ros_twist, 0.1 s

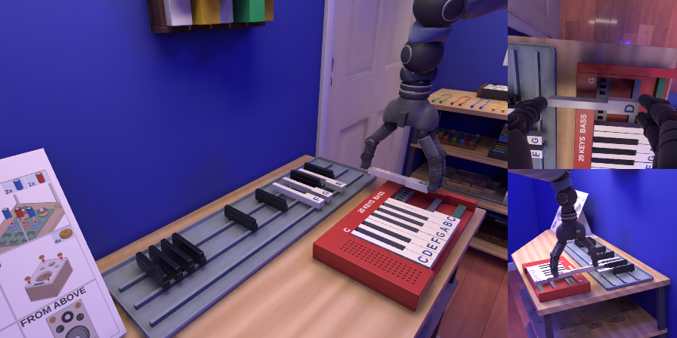R 720 -369 88, 1 0 -100, -100 -6 -1, 139, tips 0 -81 178, 15 81 179, -15 81 179. Base. Camera 442 356 438, 66 -61 -43, -69 -72 -3

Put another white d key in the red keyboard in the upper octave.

twist: {linear: {x: -0.201, y: 0.072, z: 0.008}, angular: {x: 0.00, y: 0.00, z: 0.00}}
gripper: {position: 0.125}
thumb: {thumb_x: 0.000, thumb_y: 0.000, thumb_z: 0.000}
index: {index_x: 0.000, index_y: 0.000, index_z: 0.000}
middle: {middle_x: 0.000, middle_y: 0.000, middle_z: 0.000}
cmd_vel: {linear: {x: 0.000, y: 0.000}, angular: {z: 0.00}}
